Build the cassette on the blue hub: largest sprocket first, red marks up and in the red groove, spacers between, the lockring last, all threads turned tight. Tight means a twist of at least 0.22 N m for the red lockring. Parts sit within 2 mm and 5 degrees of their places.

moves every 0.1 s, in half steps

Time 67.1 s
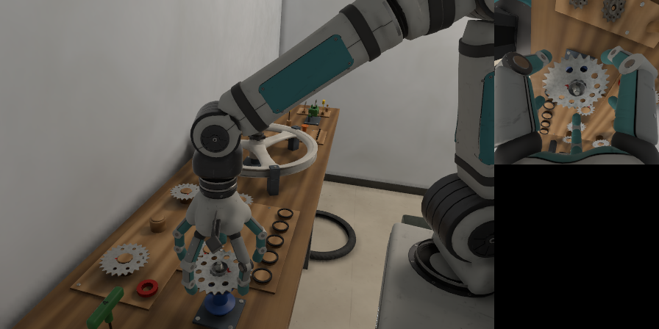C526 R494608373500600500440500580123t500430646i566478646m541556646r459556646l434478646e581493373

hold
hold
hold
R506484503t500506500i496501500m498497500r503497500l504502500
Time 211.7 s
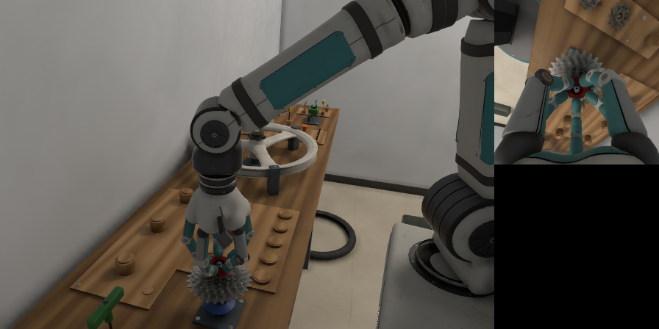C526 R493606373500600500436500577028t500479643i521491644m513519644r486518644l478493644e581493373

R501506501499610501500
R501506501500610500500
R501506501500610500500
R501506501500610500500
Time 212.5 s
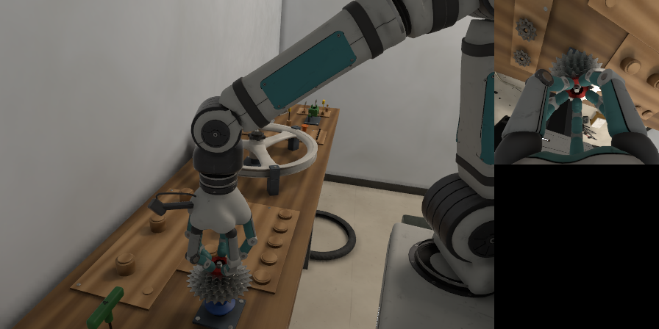C526 R494606373500600500576500566028t500480643i521489644m514518644r487519644l478494644e582493373

R500506503500574500500
R500506503500560500500
R500506503500548500500
R500506503500534500500
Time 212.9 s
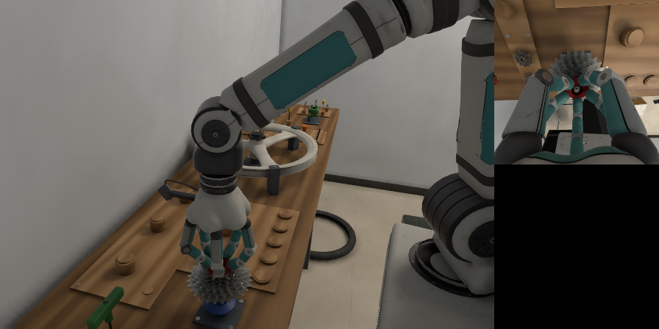C526 R493606373500600500596500527028t500480643i521488644m515517644r488520644l477495644e582493373

R500506503500522500500
R500506503500514500500
hold
hold
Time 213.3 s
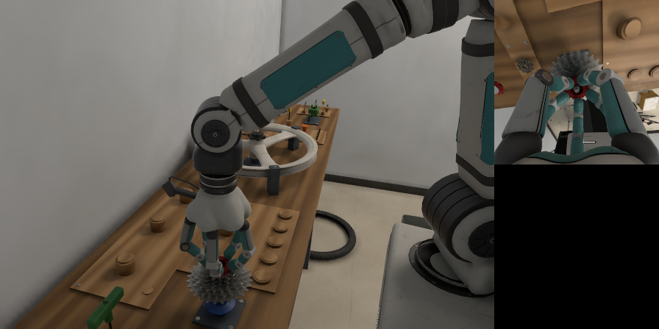C526 R493606373500600500599500517029t500479643i520487644m516517644r489521644l477497644e582493373

Ri486508492
R501504501500500500500t500502499i490507495m492494496r503490496l511500495
Rt500496502i499504499m497501500r498497500l502497499
Rt500491504i507501502m502507503r494503503l495495502
R501504501500500500500t500490504i509501502m503508503r493504503l494494503
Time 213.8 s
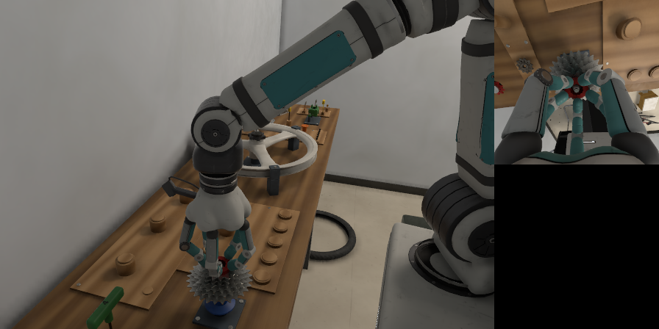C526 R493606373500600500598500518034t500475645i523489645m515520645r487521645l476493645e582493373

R501504501500496500500t500490504i510501503m504509503r493505503l492495503
R501502501500482500500t500496502i506502502r495504502l495497502
R501498501500464500500t500499500i502502500m500501500r498502500l499499500
R501498501501434501500t500501499i500501500
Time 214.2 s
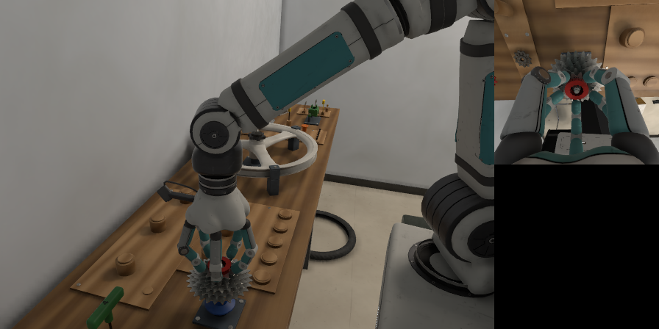C526 R493607373500600500593500536047t500469647i530490647m518526647r481525647l470490647e581493373

R501500501501408501500r500501500l501501500
R501500501500396500500r501500500
R503498503500394500500
R503498503500392500500
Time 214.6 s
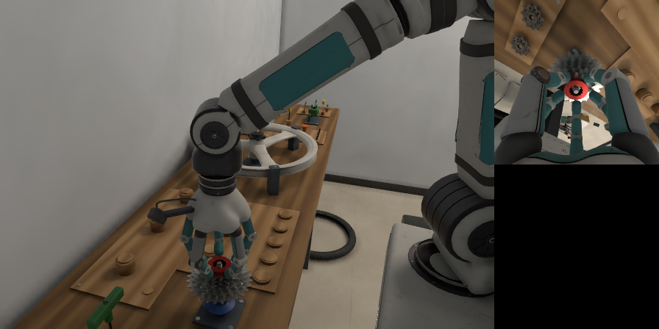C526 R493607373500600500543500590046t500469646i530491647m518525647r482525647l471491647e582493373

R503500500500392500500
R503500500500392500500
R501500501500394500500
R501498501500406500500
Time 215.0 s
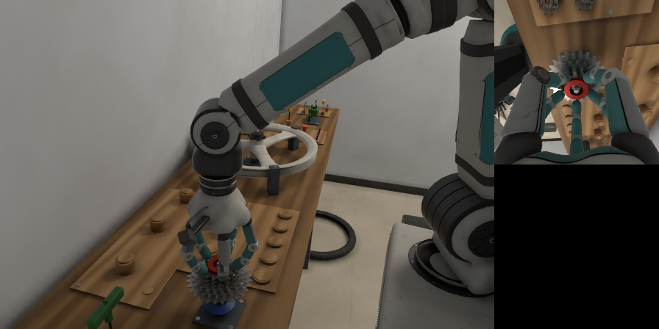C526 R493607373500600500467500594046t500469646i530491647m518525647r482525647l472490647e582493373

R501498501500444500500l499500500
hold
hold
hold
hold
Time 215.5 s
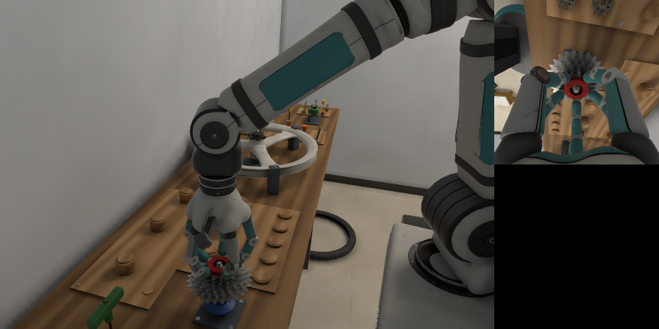C526 R493607373500600500453500588046t500469646i530491647m518525647r482525647l471490647e582493373

R501500501t500502500i497501500m499498500r502498500l503501500
R501502501500502500500t500504500i495502500m497496500r503496500l505502500
R503502500500504500500t500504500i495502500r503496500
R503502500500508500500t500502500i497501499m498497499r502497499l503501499
